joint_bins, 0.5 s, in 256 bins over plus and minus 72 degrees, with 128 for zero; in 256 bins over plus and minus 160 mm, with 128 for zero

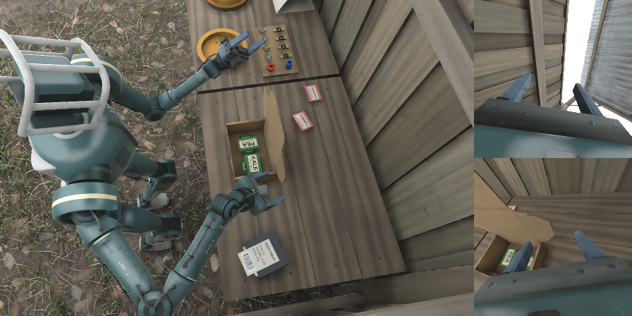R joints 77 62 -72 114 57 -48 -141, 572 -204 195, 76 34 -55, 39 -92 -4, 84. L joints 22 4 12 97 -39 19 -58, 598 305 294, 72 -4 69, -68 -22 70, 84. Torso joints 364. Base. Camera 407 -508 1171, 7 39 -92, 99 -16 0

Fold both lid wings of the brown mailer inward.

132 125 126 123 141 121 112 194 130 183 74 157 176 26 122 194 128 128 128 128
